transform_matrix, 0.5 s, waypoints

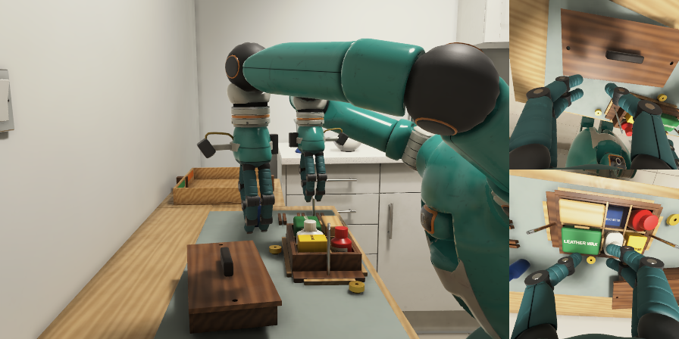R 408 -64 979, 0 2 -100, -16 99 2, 35, tips 0 -27 145, 12 25 146, -12 26 146. L 529 216 1001, 0 -1 -100, 25 -97 1, 32, tips 0 25 145, 12 -24 147, -12 -24 147. Base. Camera 512 904 1197, 2 -99 -17, -100 -2 -2
right matrix: -0.987 -0.163 -0.001 0.408 -0.163 0.987 0.016 -0.064 -0.001 0.016 -1.000 0.979; gripper: 0.035; thumb: 0.000 -0.027 0.145; index: 0.012 0.025 0.146; middle: -0.012 0.026 0.146
left matrix: 0.967 0.254 -0.002 0.529 0.254 -0.967 -0.006 0.216 -0.003 0.006 -1.000 1.001; gripper: 0.032; thumb: 0.000 0.025 0.145; index: 0.012 -0.024 0.147; middle: -0.012 -0.024 0.147
base: 0.000 0.000 0.000

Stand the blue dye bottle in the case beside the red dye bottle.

right matrix: -0.889 -0.457 -0.003 0.504 -0.457 0.889 -0.003 -0.240 0.004 -0.001 -1.000 0.963; gripper: 0.036
left matrix: 0.967 0.254 -0.002 0.529 0.254 -0.967 -0.006 0.216 -0.004 0.005 -1.000 1.001; thumb: 0.000 0.024 0.145; index: 0.012 -0.025 0.147; middle: -0.012 -0.023 0.147
